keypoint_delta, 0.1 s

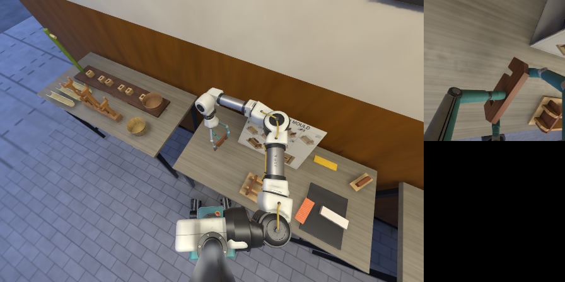R 37 917 446, 26 94 -23, 69 -35 -63, 81, tips 0 16 188, 53 33 199, -52 34 199. Base. Camera 1018, 0 90 43, 100 0 0

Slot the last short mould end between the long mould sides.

R491493483504498496498500502t500517489i496483500m503484500 B500500500
